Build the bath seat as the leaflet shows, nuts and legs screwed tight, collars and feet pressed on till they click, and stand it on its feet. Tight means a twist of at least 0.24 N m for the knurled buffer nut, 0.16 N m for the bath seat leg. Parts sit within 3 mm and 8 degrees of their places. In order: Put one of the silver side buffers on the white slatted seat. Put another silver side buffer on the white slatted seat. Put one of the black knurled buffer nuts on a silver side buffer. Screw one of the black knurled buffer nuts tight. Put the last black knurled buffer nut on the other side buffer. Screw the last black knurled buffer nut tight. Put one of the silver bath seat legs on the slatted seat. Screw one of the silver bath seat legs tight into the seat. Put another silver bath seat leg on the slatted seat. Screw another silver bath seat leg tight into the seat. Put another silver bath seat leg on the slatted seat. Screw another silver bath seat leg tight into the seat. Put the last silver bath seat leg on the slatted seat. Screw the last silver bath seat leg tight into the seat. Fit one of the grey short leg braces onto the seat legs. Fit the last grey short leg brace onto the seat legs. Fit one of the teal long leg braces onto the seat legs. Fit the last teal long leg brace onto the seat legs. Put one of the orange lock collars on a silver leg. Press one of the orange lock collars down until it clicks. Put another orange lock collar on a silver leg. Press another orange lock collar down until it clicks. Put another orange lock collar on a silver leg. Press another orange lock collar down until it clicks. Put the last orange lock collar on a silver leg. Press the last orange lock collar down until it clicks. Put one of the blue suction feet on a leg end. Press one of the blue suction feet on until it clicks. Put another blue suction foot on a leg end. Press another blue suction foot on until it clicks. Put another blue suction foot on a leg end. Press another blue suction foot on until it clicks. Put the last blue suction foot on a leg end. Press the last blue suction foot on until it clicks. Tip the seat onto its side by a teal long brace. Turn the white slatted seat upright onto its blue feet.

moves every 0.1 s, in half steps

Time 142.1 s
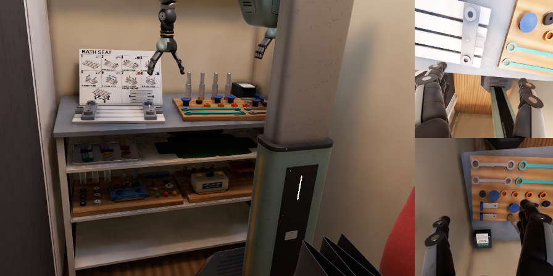C521 R583552697500600499406500466126t500425645i523574647m500574647r477574647e565439635 L456569640500600500594500533126t500576645i523426647m500426647r477426647e431465577

R502498498 L502498498
L504498497
L506502497
L514508496502500500500
L522516497504500499500e502522500
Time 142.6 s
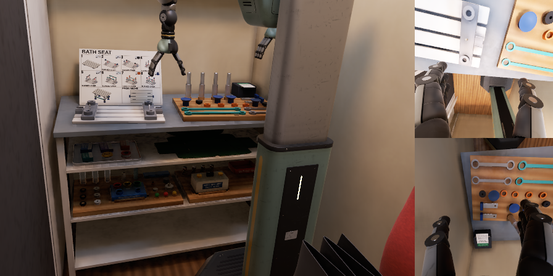C521 R583552697500600499406500466126t500425645i523574647m500574647r477574647e565439635 L458570640500600501594499533126t500576645i523426647m500426647r477426647e431466577

L528522496504500499500e505530503
L535530491506500497500e502534500
L541532492508500497500e502538498
L547536489508498497500e503550495
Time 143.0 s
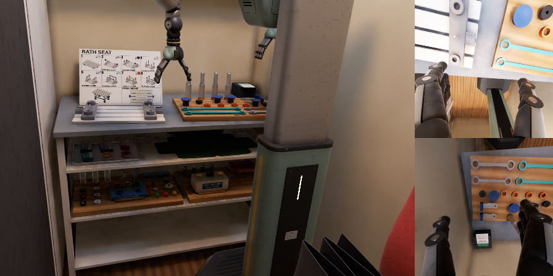C521 R583552697500600499406500466126t500425645i523574647m500574647r477574647e565439635 L466577639502600506594496533126t500576645i523426647m500426647r477426647e431473576

L555538488510496497500e503550491
L558538485511496494500e504554489
L560536485511494494500e503560483
L562536482513490494500e505562479
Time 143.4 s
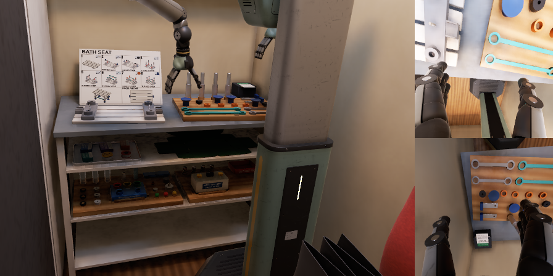C521 R583552697500600499406500466126t500425645i523574647m500574647r477574647e565439635 L478586636505599514592490537126t500576645i523426647m500426647r477426647e431485573

L562530480515488494500e506564473
L561528478515486494500e507568467
L557522477515482494500e508566462
L553518476515478494500e507564456
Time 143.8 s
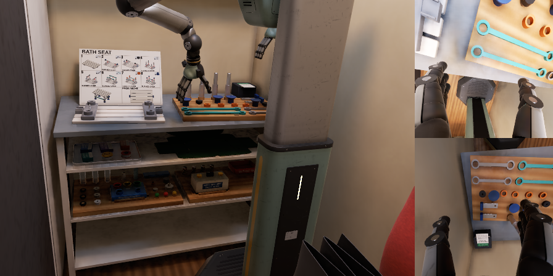C521 R583551697500600499406500466126t500425645i523574647m500574647r477574647e565439635 L491591632508596525587481546126t500576645i523426647m500426647r477426647e433499566

L545512475515476494500e511562452
L536506474515472494500e512560448
L528502471516470496500e512554444
L519498469514468496500e513552441
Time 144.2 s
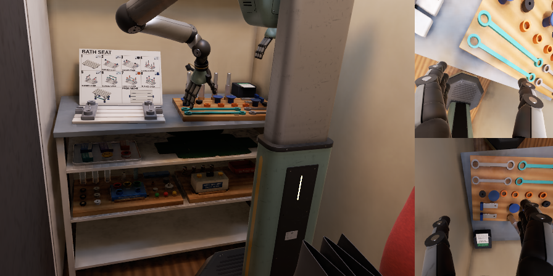C521 R583552697500600499406500466126t500425645i523574647m500574647r477574647e565439635 L498593627505593537574472561126t500576645i523426647m500426647r477426647e435512555

L509494468512466498500e513546439
L499492466510466500500e515540439
L492490463510466500500e515536437
L486490462509466503500e513532439
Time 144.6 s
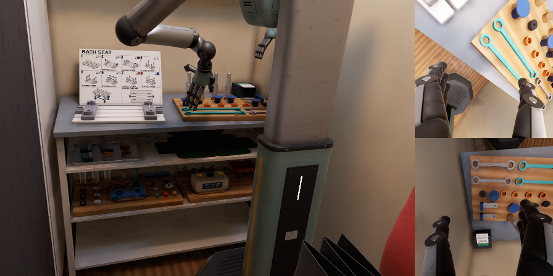C521 R583552697500600499406500466126t500425645i523574647m500574647r477574647e565439635 L497591619495590544555466576126t500576645i523426647m500426647r477426647e438521541

L479488459507464503500e515526439
L476486459507466505500e514518443
L471486456505468507500e512516446
L471486458505470505500e510512450
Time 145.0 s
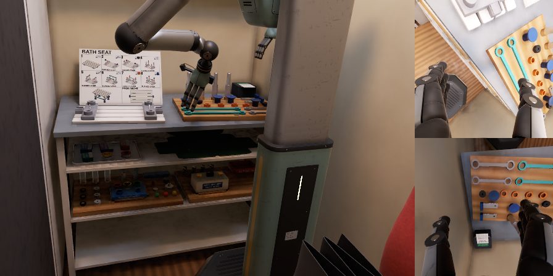C521 R583552697500600499406500466126t500425645i523574647m500574647r477574647e565439636 L490588610481588544536465586126t500576645i523426647m500426647r477426647e441525527

L474486460503472506500e509508456
L474486462503476508500e512506462
L476486465501480506500e509508464
L479490469501482506500e509506468
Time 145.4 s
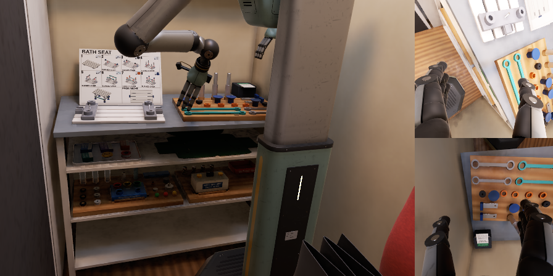C521 R583552697500600499406500466126t500425645i523574647m500574647r477574647e565439636 L484586602470586541522465591126t500576645i523426647m500426647r477426647e443526518

L484490472501484506500e507502477
L489492479501488504500e506502485
L494494485500492502500e506502489
L497496492500496502500e505504495
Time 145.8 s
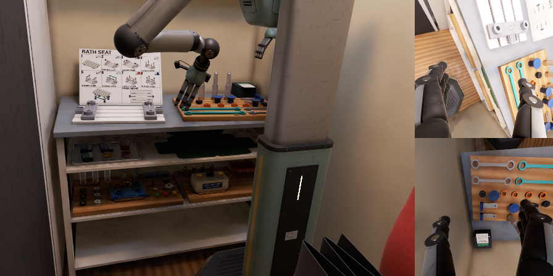C521 R583551697500600499406500466126t500425645i523574647m500574647r477574647e565439636 L481584598465585539515465592126t500576645i523426647m500426647r477426647e443526514

Le504504499
L502500498
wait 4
L504498497
hold
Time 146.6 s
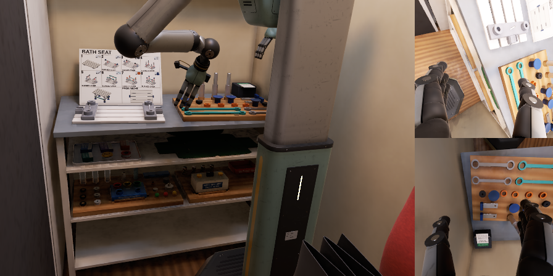C521 R583552697500600499406500466126t500425645i523574647m500574647r477574647e565439636 L481584598464585538515465592126t500576645i523426647m500426647r477426647e444526513

L504498497
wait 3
L504502497
L510510498499496496500
L520522499498492488500
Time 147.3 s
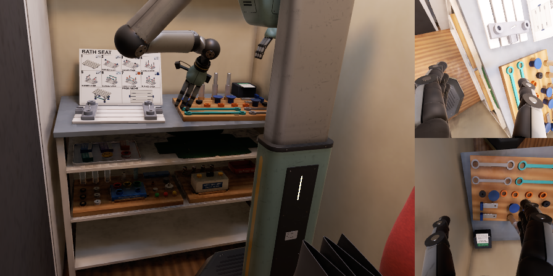C521 R583552697500600499406500466126t500425645i523574647m500574647r477574647e565439636 L482585598465586538513465593126t500576645i523426647m500426647r477426647e444527513

L532536497497488480500
L540548498496482474500
L546558495495476468500e571542459
L549568490494470462500e587544444
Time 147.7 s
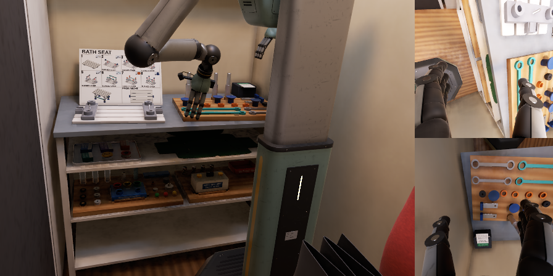C521 R583552697500600499406500466126t500425645i523574647m500574647r477574647e565439636 L490596598477592531494467594126t500576645i523426647m500426647r477426647e454534508

L546578481494464460500e594536441
R504498497 L538582472496460464500e594524441
L530592457495452464500e605518433
L515596439493450471500e607508435
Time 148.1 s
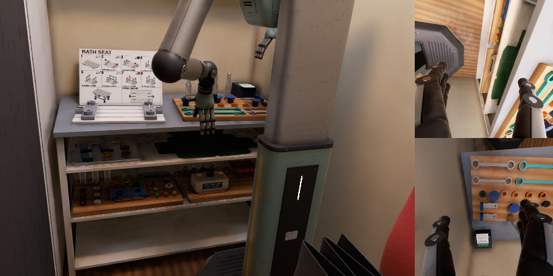C521 R584552697500600499406500466126t500425645i523574647m500574647r477574647e565439636 L499615592497597522457479588126t500576645i523426647m500426647r477426647e477540494

L505600416492448477500e607494433
L497600391491446483500e607484433
L491598366489448492500e606474437
L491586350486452498500e595468447
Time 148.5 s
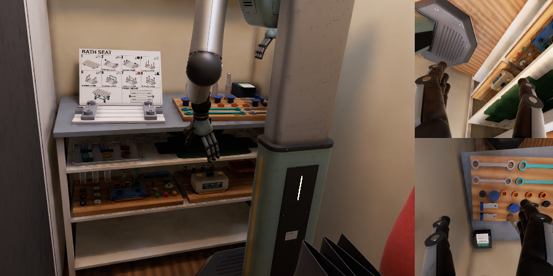C521 R584552697500600499406500466126t500425645i523574647m500574647r477574647e565439636 L499637569503599515424493565126t500576645i523426647m500426647r477426647e501537480

L493570347484458500500e582464457
L498554353483466505500e570466467
L500540366483472507500e559468473
L503524400487480506500e542476481
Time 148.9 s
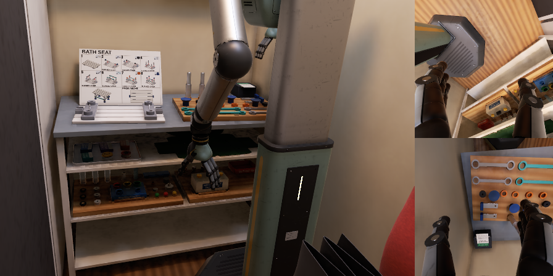C521 R584552697500600499406500466126t500425645i523574647m500574647r477574647e565439636 L498650537499600503409498542126t500576645i523426647m500426647r477426647e517529472

L504512437492490503500e525486490
L502504471496496501500
L501502492498498500500
hold
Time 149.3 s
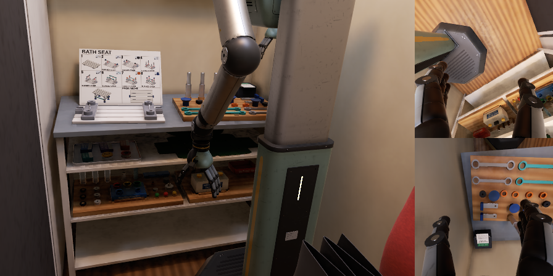C521 R584552697500600499406500466126t500425645i523574647m500574647r477574647e565439636 L498652528498600499407498537126t500576645i523426647m500426647r477426647e521527471

L500498500
hold
B503503505
B508510517
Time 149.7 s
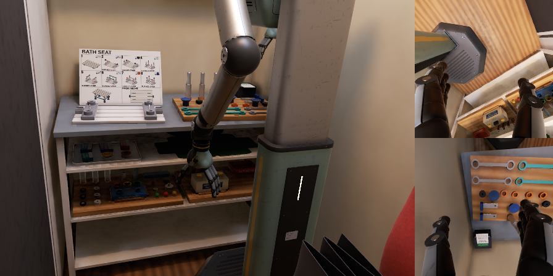C521 R583552697500600499406500466126t500425645i523574647m500574647r477574647e564439636 L498652528498600499407498537126t500576645i523426647m500426647r477426647e521527471

B515519531
B522529545
B527536555
B530541564
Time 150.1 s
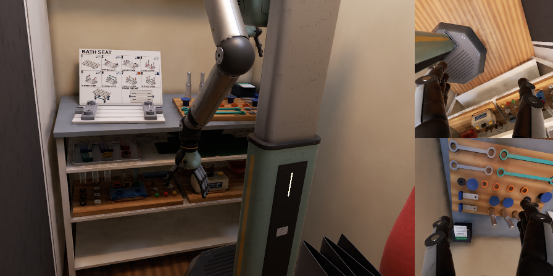C521 R548552703500600499411500454126t500425645i523574647m500574647r477574647e537439639 L485652524498600499403498525126t500576645i523426647m500426647r477426647e515527470

B533545571
B533545571
B532545570
B529540563
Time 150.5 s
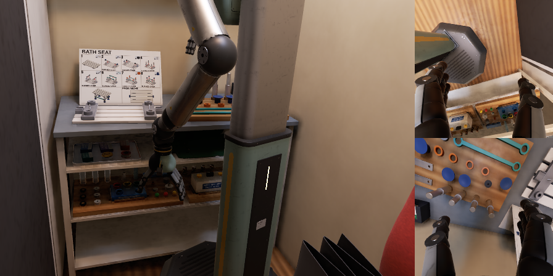C521 R487552701501600499423500436126t500425645i523574647m500574647r477574647e491439637 L464652513498600498400498504126t500576645i523426647m500426647r477426647e505527466

B526536557
B521528545
B515520532
B508510517
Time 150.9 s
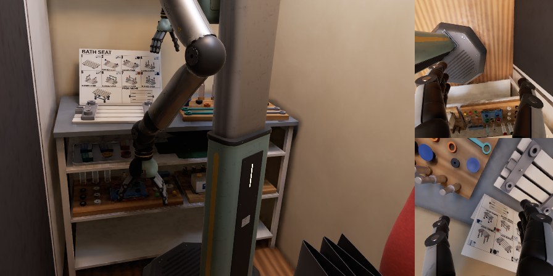C521 R448552692501600500433501426126t500425645i523574647m500574647r477574647e462439629 L452652503499600498401499489126t500576645i523426647m500426647r477426647e500527463

hold
hold
hold
hold
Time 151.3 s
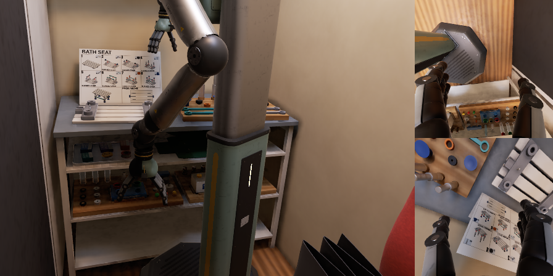C521 R448551692500600499433500425126t500425645i523574647m500574647r477574647e460439629 L453652503498600498401498488126t500576645i523426647m500426647r477426647e500527463

hold
hold
hold
hold
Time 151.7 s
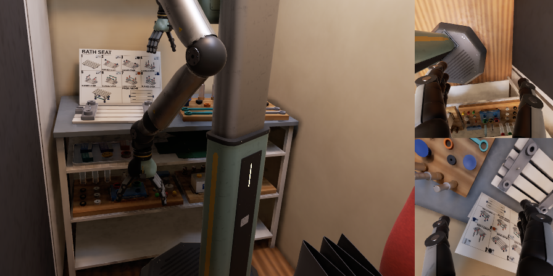C521 R446552692501600499434500425126t500425645i523574647m500574647r477574647e460439629 L452652503499600498401498488126t500576645i523426647m500426647r477426647e500527463

hold
hold
R502500500
R507502503502502500500
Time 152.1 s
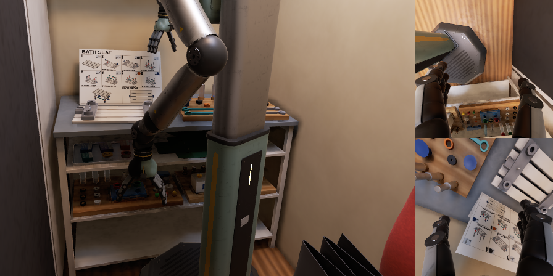C521 R447552692501600499434500425126t500425645i523574647m500574647r477574647e460439629 L452652503498600498401498488126t500576645i523426647m500426647r477426647e500527463

R514506512502504502500
R526512522504508501500e497522509
R537518533506510501500e495532509
R544522538508510501500e495538509
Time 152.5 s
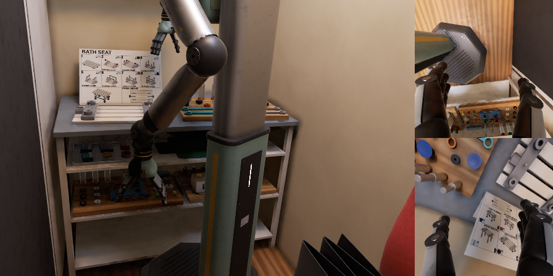C521 R451554697500600502430502429126t500425645i523574647m500574647r477574647e459443631 L452652503498600498401498488126t500576645i523426647m500426647r477426647e500527463

R554522546512514502500e496544511
R561520551515516504500e496550511
R565518557517516503500e498556514
R570516562519514503500e498562510
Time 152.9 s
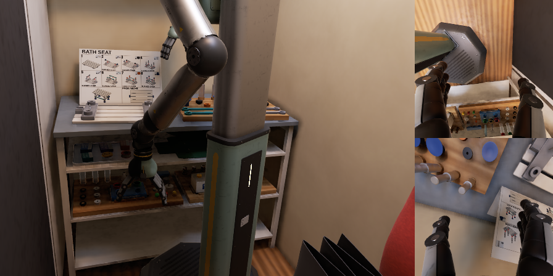C521 R464559709499599513422507438126t500425645i523574647m500574647r477574647e459454634 L452652503499600498401498488126t500576645i523426647m500426647r477426647e500527463

R570508562521514503500e502568512
R573502564523512503500e503574508
R564494561523508505500e505578503
R555488556525506506500e506580499
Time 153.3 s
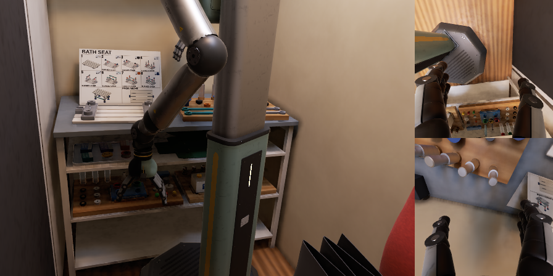C521 R478560723498596528416514447126t500425645i523574647m500574647r477574647e459470636 L452652503498600498401498488126t500576645i523426647m500426647r477426647e500527463

R544480552525504506500e510580497
R531474546523500507500e513582494
R514472536521494507500e517582491
R498472527519490507500e518582485
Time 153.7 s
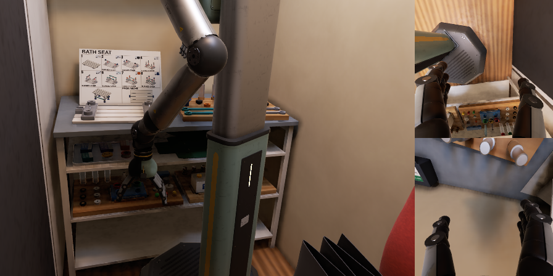C521 R485555735493589544415519450126t500425645i523574647m500574647r477574647e462487635 L452652503498600498401498488126t500576645i523426647m500426647r477426647e500527463

R482472517518486509500e519578481
R468476505516484510500e523576478
R456484493511482508500e525572476
R445490482507480509500e525566476
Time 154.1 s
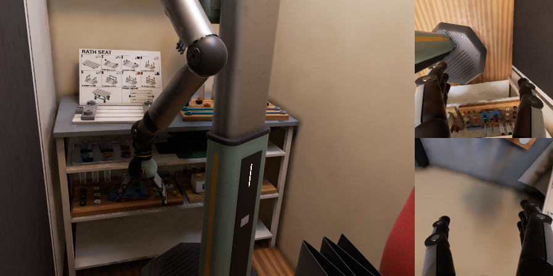C521 R478550737482583552420519443126t500425645i523574647m500574647r477574647e467504630 L452652503498600498401498488126t500576645i523426647m500426647r477426647e500527463

R437494473506478511500e526562474
R434498464502478512500e524556472
R433502458500478512500e522546474
R434506453498478512500e520542475
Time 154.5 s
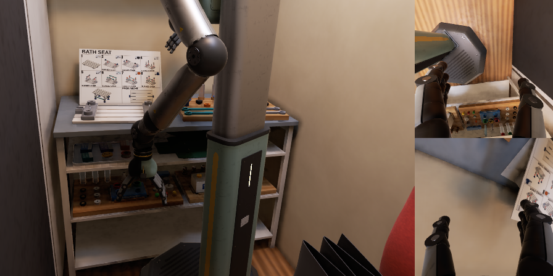C521 R463550730467580550429514431126t500425645i523574647m500574647r477574647e472516624 L452652503498600498401498488126t500576645i523426647m500426647r477426647e500527463

R438508451496478513500e520536475
R448506453496482511500e517528479
R459506460495486507500e512520484
R471504468497490505500e508514489
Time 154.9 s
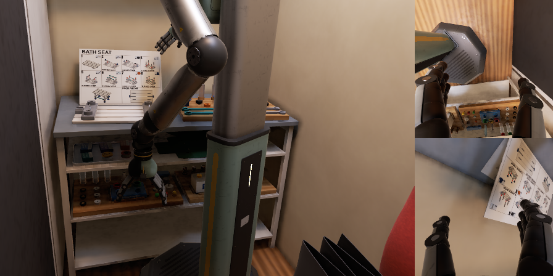C521 R450551719456579542438507422126t500425645i523574647m500574647r477574647e476522620 L452652503498600498401498488126t500576645i523426647m500426647r477426647e500527463

R483502480499494504500e507508491
R495500491498496502500e504504497
Re500500502
hold
